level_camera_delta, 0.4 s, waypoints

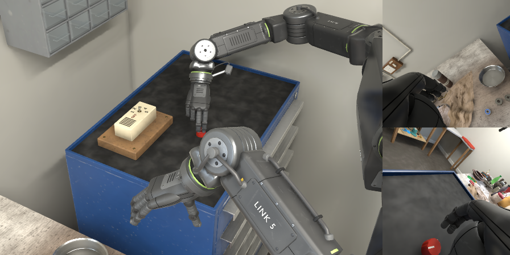R 51 805 1087, -1 100 0, -10 0 -100, 43, tips 12 12 104, 20 67 106, 5 67 105, -8 34 55, -18 33 50. L -25 604 546, 0 100 0, 98 0 -21, 81, tips 13 10 103, 18 -89 104, 3 -90 105, -11 -90 102, -24 -88 86. Base. Camera 848, 2 60 80, 100 -3 0

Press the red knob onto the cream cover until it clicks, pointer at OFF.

R498519501500503499494t500504500i500496500m500496500r500500500l500500500 L500500500500500500500 B500500500
